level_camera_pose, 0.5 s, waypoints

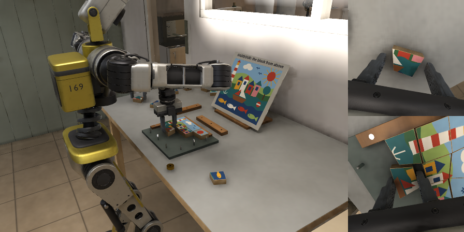R -48 563 1095, 0 100 0, 92 0 40, 39. L -229 572 1516, 0 100 0, -90 0 43, 73. Base. Camera 601, -2 42 91, 100 5 0
R488641524500600500592500540039 L443643629500600500410500543073 B500500500

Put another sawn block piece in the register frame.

R488642524500600500592500539038 L443645629500600500409500542073
